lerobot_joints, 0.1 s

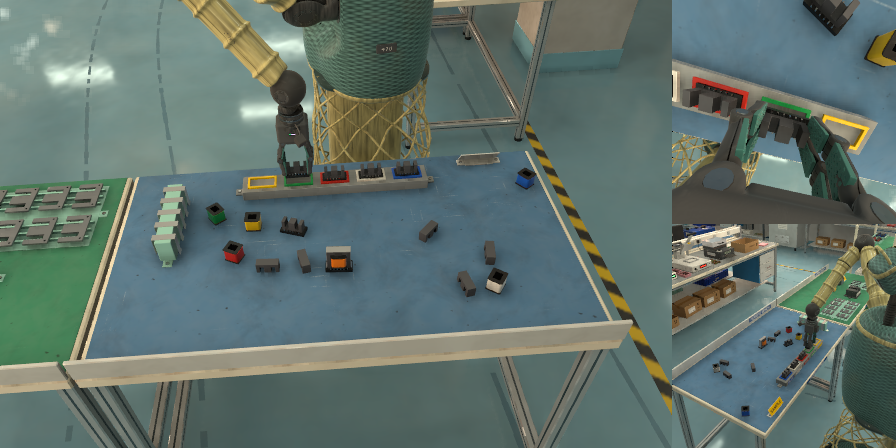R joints 149 45 10 139 -82 -43 68, 484 -307 87, 1 0 -100, -9 -100 0, 54. Torso joints 614. Base. Camera 1687 -350 1027, -71 8 -70, 15 99 -4
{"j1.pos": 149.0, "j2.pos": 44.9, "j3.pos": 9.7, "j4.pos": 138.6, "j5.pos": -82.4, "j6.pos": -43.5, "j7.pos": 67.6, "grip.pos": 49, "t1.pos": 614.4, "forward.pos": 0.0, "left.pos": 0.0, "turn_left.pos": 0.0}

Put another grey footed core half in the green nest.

{"j1.pos": 147.4, "j2.pos": 44.2, "j3.pos": 9.7, "j4.pos": 138.4, "j5.pos": -84.0, "j6.pos": -42.3, "j7.pos": 69.0, "grip.pos": 40, "t1.pos": 614.4, "forward.pos": 0.0, "left.pos": 0.0, "turn_left.pos": 0.0}
